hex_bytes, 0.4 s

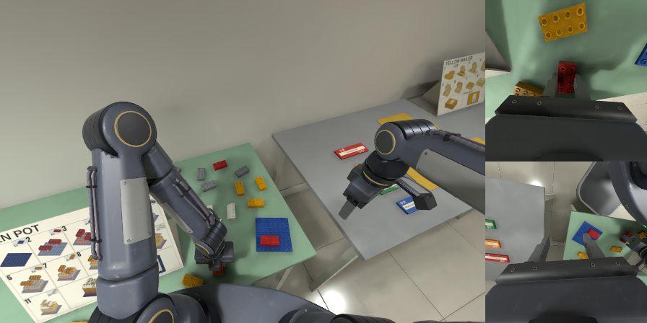R 280 465 268, 0 100 0, -82 0 -57, 66. L -83 734 212, 0 100 0, 100 0 5, 30. Base. Camera 758, 0 74 67, 100 0 0

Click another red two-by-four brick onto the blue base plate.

800801800800800800662939A106107F5809446FFF800800800
